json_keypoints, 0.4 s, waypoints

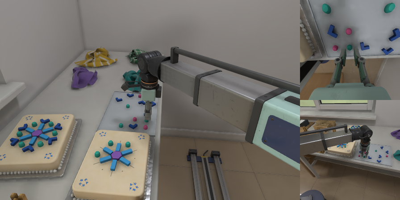R 776 36 43, 0 0 -100, 82 -57 0, 22. Base. Camera 208 379 538, 72 -44 -54, -51 -86 3
{"arm": {"points": [775.5, 35.8, 163.2, 758.7, 47.7, 43.1, 793.2, 23.6, 43.3]}, "base": [0.0, 0.0, 0.000]}

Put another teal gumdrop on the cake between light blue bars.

{"arm": {"points": [775.5, 35.8, 141.5, 758.6, 47.7, 21.5, 793.2, 23.6, 21.6]}}
